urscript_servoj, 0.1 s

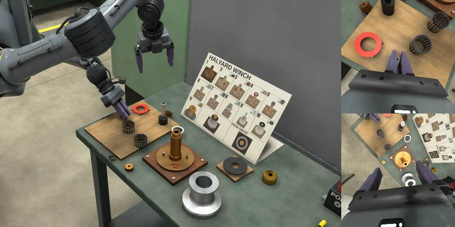R joints 121 23 -100 91 -84 26 -119, 518 -85 395, 9 12 -99, 99 12 10, 94. L joints 0 40 -29 120 -38 -46 -128, 426 130 37, 52 -37 -77, -58 -81 0, 12. Torso joints 489. Base. Camera 344 -1228 1050, 16 79 -60, 98 -18 3
servoj([2.1049, 0.4061, -1.7392, 1.5858, -1.4598, 0.4521, -2.0711]) # right
rq_move(0) # right
servoj([-0.0041, 0.6897, -0.5076, 2.0941, -0.6561, -0.8062, -2.2263]) # left
rq_move(223) # left
set_torso([0.489])
set_base([0.000, 0.000, 0.0000])

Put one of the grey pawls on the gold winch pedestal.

servoj([2.1086, 0.4045, -1.7395, 1.5806, -1.4631, 0.4555, -2.0757]) # right
servoj([0.0823, 0.6387, -0.4893, 2.0944, -0.8017, -0.8515, -2.1187]) # left
rq_move(255) # left
set_torso([0.487])
set_base([0.000, 0.000, -0.0001])
